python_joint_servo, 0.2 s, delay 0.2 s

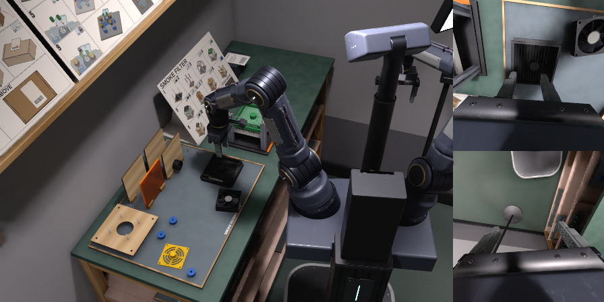R joints -23 10 10 99 -19 83 37, 361 -105 274, 0 0 -100, 0 100 0, 110. L joints 42 -3 -14 115 -15 52 28, 216 486 119, 0 -1 -100, -97 24 -1, 45. Torso joints 524. Base. Camera -1021 200 1345, 70 15 -70, 15 -99 -7
right.servo_j([-0.404, 0.177, 0.173, 1.726, -0.324, 1.447, 0.651])
right.gripper.move(0.110)
left.servo_j([0.725, -0.044, -0.236, 2.010, -0.255, 0.904, 0.492])
left.gripper.move(0.045)
torso.move(0.524)
base.move(0.000, 0.000, 0.000)

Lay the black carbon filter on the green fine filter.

right.servo_j([-0.404, 0.176, 0.173, 1.726, -0.324, 1.447, 0.651])
left.servo_j([0.768, 0.045, -0.291, 2.067, -0.229, 0.737, 0.423])
